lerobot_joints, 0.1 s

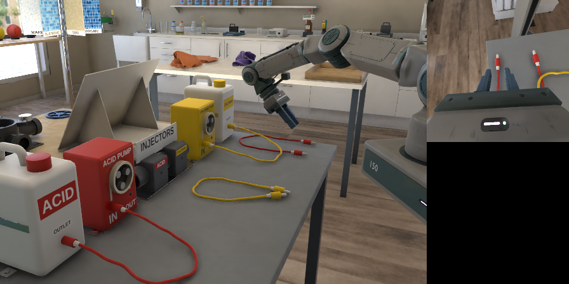R joints 82 81 39 43 -56 107 -17, 190 -565 69, -56 40 -73, 59 81 0, 30. Torso joints 588. Base. Camera 662 727 472, -14 -93 -33, -99 14 0
{"j1.pos": 81.8, "j2.pos": 80.8, "j3.pos": 39.1, "j4.pos": 43.3, "j5.pos": -55.7, "j6.pos": 107.4, "j7.pos": -16.6, "grip.pos": 27, "t1.pos": 587.6, "forward.pos": 0.0, "left.pos": 0.0, "turn_left.pos": 0.0}

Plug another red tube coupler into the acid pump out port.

{"j1.pos": 82.6, "j2.pos": 80.5, "j3.pos": 39.0, "j4.pos": 45.2, "j5.pos": -55.6, "j6.pos": 106.3, "j7.pos": -15.9, "grip.pos": 27, "t1.pos": 587.6, "forward.pos": 0.0, "left.pos": 0.0, "turn_left.pos": 0.0}
